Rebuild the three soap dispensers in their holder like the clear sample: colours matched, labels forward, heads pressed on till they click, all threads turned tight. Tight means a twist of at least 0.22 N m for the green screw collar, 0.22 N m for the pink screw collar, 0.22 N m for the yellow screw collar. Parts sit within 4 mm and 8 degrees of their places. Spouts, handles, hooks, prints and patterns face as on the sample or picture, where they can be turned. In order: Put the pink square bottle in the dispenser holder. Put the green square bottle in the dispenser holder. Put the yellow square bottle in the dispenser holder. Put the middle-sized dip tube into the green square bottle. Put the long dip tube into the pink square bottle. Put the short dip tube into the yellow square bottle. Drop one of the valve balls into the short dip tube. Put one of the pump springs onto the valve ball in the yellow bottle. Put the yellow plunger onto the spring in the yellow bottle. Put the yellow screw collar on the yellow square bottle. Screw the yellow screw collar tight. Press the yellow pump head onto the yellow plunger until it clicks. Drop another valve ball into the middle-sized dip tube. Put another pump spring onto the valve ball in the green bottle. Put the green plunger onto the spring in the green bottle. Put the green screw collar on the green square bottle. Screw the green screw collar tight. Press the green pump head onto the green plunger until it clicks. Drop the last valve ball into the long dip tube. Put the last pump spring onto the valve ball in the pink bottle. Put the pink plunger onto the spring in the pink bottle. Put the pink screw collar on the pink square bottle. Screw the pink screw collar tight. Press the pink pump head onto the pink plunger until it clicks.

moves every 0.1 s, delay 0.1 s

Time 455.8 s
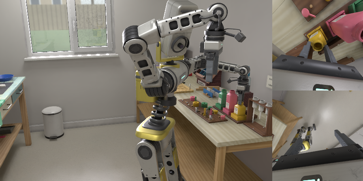C516 R564551470500600501458501409110e496519482 L670637646500600500557500582046e610577687

L508462478500524500500
L512464466500529500500
L515471458500530501500e531495473
L516479453500530501500
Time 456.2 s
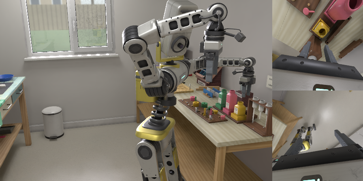C516 R564551470500600501458501409110e496519482 L674622635500600500582500557046e616576683

L517483451500530500500
L518488450500531499500
L518491450500531499500
L518495450500530500500
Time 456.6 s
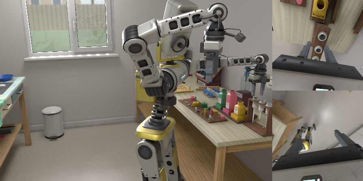C516 R564551470500600501458501409110e496518482 L681615614500600500599500514046e630574667

L517499451500529500500
L513504462500523500500
L509507476500516499500
L504506489499508499500
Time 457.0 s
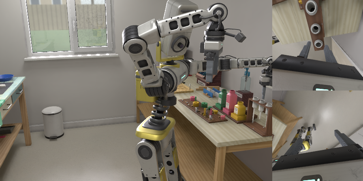C516 R564551469500600501458501409110e496518482 L688615596499600500597501476046e639573648

hold
L500500500
hold
hold
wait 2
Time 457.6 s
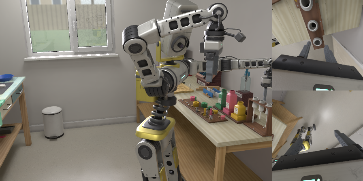C516 R564551470500600501458501409110e496518482 L688616594500600499596500472046e639574646

L500509500
L500517501501500500500
L500518501
L500513500
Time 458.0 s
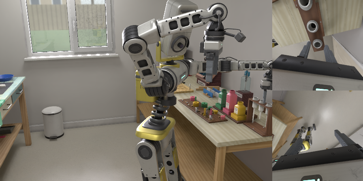C516 R564551470500600501458501409110e496518482 L688621594500600500596500472046e639575646

L500508500
hold
hold
hold
L500499500500500500477
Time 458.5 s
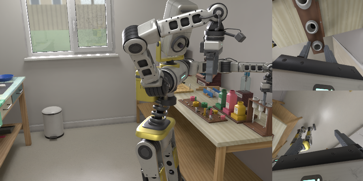C516 R564551470500600501458501409110e496518482 L688624594500600500596500472046e639577646

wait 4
L500500500500500500495
hold
hold
L500491500
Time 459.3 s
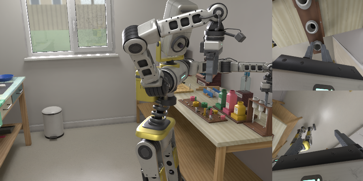C516 R564551470500600501458501409110e496518482 L688624594500600500596500472026e639577646

L500479500
L500465500
L499455499
L500449499
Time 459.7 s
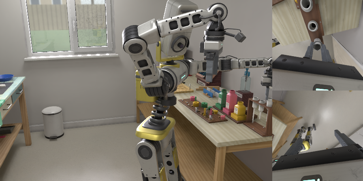C516 R564551470500600501458501409110e496518482 L688613594500600500596500472026e639573646

L500449500e499470491
L500454502e497467493
L499460506e495469497
L499470520e492474510
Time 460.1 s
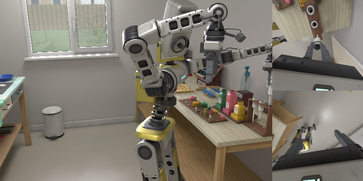C516 R564551469500600501458501409110e497519482 L688592595500600500596500472026e639561642

L498480535e489482524
L497489546e487490533
L497495551e486498535
L497498551
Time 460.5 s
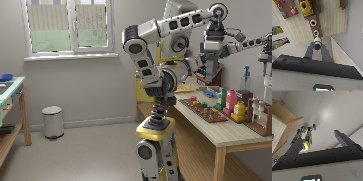C516 R564551470500600501458501409110e496518482 L687584611500600500596500472026e635553651

L496501551
L496502552
L496504552
L497506551
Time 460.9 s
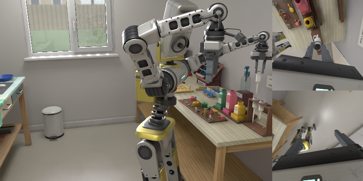C516 R564551470500600501458501409110e496519482 L686584633500600500596500472026e628555665

L497507550
L497509550
L497511547
L497512536
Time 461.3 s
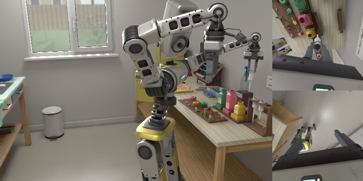C516 R564551470500600501458501409110e496519482 L684588655500600500596500472026e622560676

L498511523
L500507510
hold
L500500500
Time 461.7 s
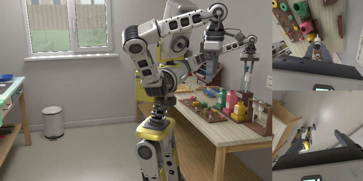C516 R564551470500600501458501409110e496519482 L684592663500600500596500472026e618563680

hold
B500500501
B500500510
B500500527
L500501501 B500500545
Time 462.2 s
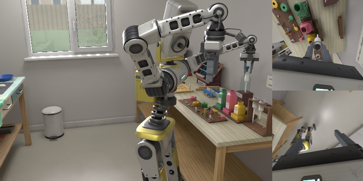C516 R565551470500600501459501409110e497519481 L683592665500600500596500473026e617563681

R501500501 L499501502 B500500556
R501500501 B500500559
B500500554
B500500541
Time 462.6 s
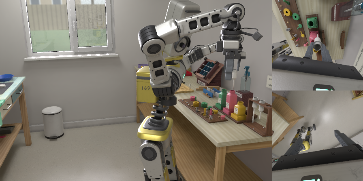C516 R582551476500600501473501404110e513518477 L668592687500600500599500488026e601563693

B500500523
L501500499
R499500499 L501500498
R499500499 L501500499
